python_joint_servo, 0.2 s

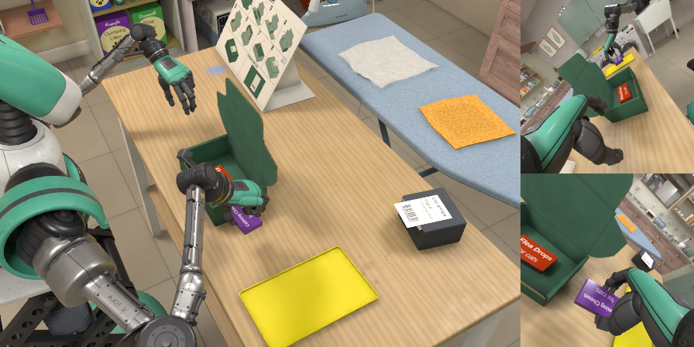R joints 59 70 -50 138 52 -81 58, 433 -190 114, 0 0 -100, 100 8 0, 45, tips 15 16 124, 24 75 125, 7 76 125, -10 41 57, -22 41 51. L joints 27 44 5 109 94 -94 -46, 448 238 137, 7 -25 -97, -27 93 -26, 73, tips 15 -3 124, 24 -91 126, 6 -91 125, -10 -40 66, -22 -39 60. Torso joints 234. Base. Camera 131 -896 1026, 31 63 -71, 88 -47 -3
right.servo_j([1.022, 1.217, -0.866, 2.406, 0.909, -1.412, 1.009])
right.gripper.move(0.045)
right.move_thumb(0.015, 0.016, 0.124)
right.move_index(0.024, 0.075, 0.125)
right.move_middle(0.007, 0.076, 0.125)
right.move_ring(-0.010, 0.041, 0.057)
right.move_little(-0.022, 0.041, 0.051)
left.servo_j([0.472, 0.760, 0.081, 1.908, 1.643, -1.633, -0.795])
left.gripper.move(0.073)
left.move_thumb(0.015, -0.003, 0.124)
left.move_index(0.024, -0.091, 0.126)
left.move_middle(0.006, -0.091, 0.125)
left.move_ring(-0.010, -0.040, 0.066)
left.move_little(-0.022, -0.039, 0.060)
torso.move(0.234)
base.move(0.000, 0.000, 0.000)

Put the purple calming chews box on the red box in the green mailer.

right.servo_j([1.094, 0.950, -0.948, 2.356, 0.797, -1.595, 1.082])
right.gripper.move(0.030)
right.move_thumb(0.016, 0.029, 0.122)
right.move_index(0.023, 0.068, 0.124)
right.move_middle(0.006, 0.070, 0.124)
right.move_ring(-0.010, 0.042, 0.056)
left.servo_j([0.470, 0.759, 0.082, 1.907, 1.643, -1.632, -0.796])
left.gripper.move(0.074)
left.move_index(0.024, -0.091, 0.125)
left.move_middle(0.006, -0.092, 0.125)
left.move_ring(-0.011, -0.040, 0.066)
left.move_little(-0.021, -0.039, 0.060)
